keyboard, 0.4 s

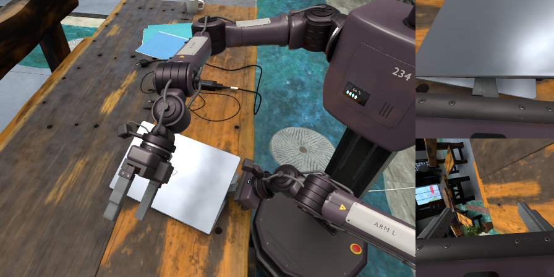R -139 498 269, -37 50 -78, 22 86 46, 110. L 57 701 450, -73 63 26, 34 0 94, 0. Camera 728, 2 73 68, 100 -2 0

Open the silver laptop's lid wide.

R> d11 f2 w24 q1 L> r10 w1 z23
